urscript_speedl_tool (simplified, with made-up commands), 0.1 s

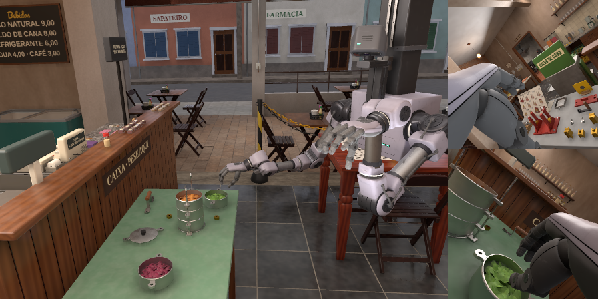R -12 696 1543, -49 87 -4, -87 -49 -8, 27, tips 15 26 124, 22 67 125, 5 67 125, -13 68 121, -33 69 109. L 297 303 826, -50 82 -28, 74 57 36, 96, tips 15 12 123, 26 -105 124, 5 -106 125, -16 -106 122, -40 -102 103. Base. Camera 1601, -1 31 95, 100 3 0

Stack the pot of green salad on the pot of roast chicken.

right: speedl(in_tool([-0.017, -0.068, 0.083, 0.00, 0.00, 0.00]), a=5)
right: rq_move(183)
right: set_thumb([0.000, 0.000, 0.000])
right: set_index([0.000, 0.000, 0.000])
right: set_middle([0.000, 0.000, 0.000])
right: set_ring([0.000, 0.000, 0.000])
right: set_little([0.000, 0.000, 0.000])
left: speedl(in_tool([0.000, 0.000, 0.000, 0.00, 0.00, 0.00]), a=5)
left: rq_move(0)
left: set_thumb([0.000, 0.000, 0.000])
left: set_index([0.000, 0.000, 0.000])
left: set_middle([0.000, 0.000, 0.000])
left: set_ring([0.000, 0.000, 0.000])
left: set_little([0.000, 0.000, 0.000])
set_base([0.000, 0.000, 0.00])
